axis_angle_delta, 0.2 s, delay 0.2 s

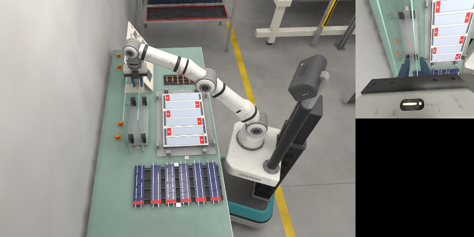R 690 97 335, 0 1 -100, -93 -36 0, 26. Base. Camera 203 972 1322, 18 -58 -79, -95 -30 0

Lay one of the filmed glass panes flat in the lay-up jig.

position: 0.1 -1.0 -3.0; rotation: 0.35 -0.94 0.07 0.4; gripper: 1.4
base: 0.0 0.0 0.0
